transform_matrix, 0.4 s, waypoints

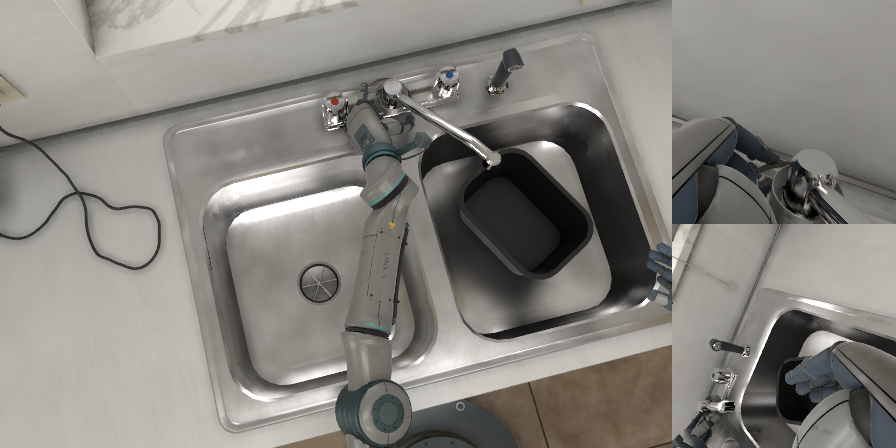R 411 -291 254, 66 73 -18, 48 -60 -64, 93, tips 15 -10 122, 21 103 119, 4 105 123, -13 105 119, -28 101 98. L 843 -58 35, 46 -59 -66, -83 -55 -9, 54, tips 18 3 122, 15 -100 120, 7 -32 73, -8 -29 66, -17 -31 58. Camera 432 170 1133, 20 -6 -98, -31 -95 0
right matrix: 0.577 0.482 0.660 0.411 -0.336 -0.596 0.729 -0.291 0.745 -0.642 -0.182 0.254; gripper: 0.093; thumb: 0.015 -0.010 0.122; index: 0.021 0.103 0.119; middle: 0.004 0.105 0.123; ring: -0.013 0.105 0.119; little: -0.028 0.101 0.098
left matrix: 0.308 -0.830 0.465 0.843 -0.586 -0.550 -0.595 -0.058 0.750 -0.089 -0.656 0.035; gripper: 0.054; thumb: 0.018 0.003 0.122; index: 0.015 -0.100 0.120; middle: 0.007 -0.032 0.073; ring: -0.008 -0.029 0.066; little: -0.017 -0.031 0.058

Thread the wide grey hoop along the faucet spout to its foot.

right matrix: 0.577 0.482 0.660 0.411 -0.335 -0.596 0.729 -0.291 0.745 -0.642 -0.183 0.254
left matrix: 0.307 -0.831 0.464 0.843 -0.589 -0.549 -0.593 -0.058 0.747 -0.091 -0.658 0.034; gripper: 0.053; thumb: 0.019 0.004 0.122; index: 0.016 -0.101 0.120; ring: -0.008 -0.029 0.067; little: -0.016 -0.031 0.060
